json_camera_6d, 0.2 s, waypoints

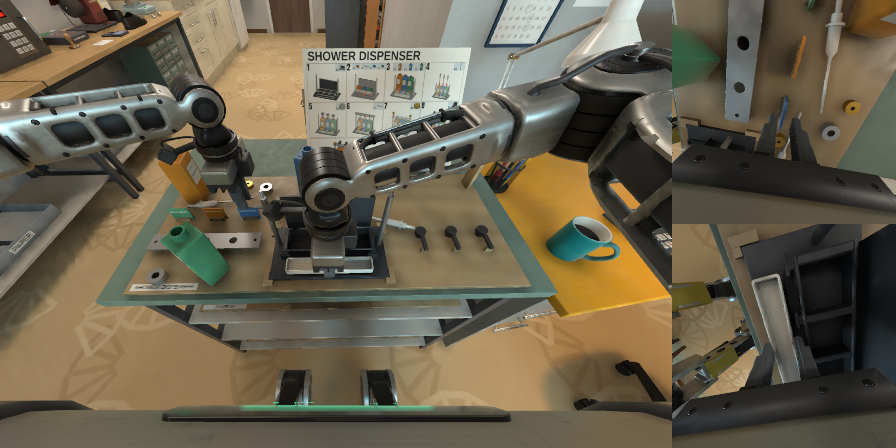R -13 75 434, 0 61 79, -2 -79 61, 29. L -206 -54 500, 0 61 79, -3 -79 61, 18. Base. Head 0 52. Camera 434, 0 -62 -79
{"right": {"position": [-0.013, 0.075, 0.434], "rotation": [-1.000, 0.013, -0.014, -0.019, -0.793, 0.609], "gripper": 0.029}, "left": {"position": [-0.206, -0.054, 0.500], "rotation": [-1.000, 0.023, -0.020, -0.030, -0.789, 0.613], "gripper": 0.018}, "base": [0.000, 0.000, 0.000], "head": [0.001, 0.908]}

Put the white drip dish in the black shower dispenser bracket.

{"right": {"position": [-0.014, 0.075, 0.435], "rotation": [-0.999, 0.003, -0.039, -0.023, -0.848, 0.529], "gripper": 0.017}, "left": {"position": [-0.206, -0.054, 0.500], "rotation": [-1.000, 0.023, -0.020, -0.031, -0.789, 0.613], "gripper": 0.018}, "base": [0.000, 0.000, 0.000], "head": [0.004, 0.907]}
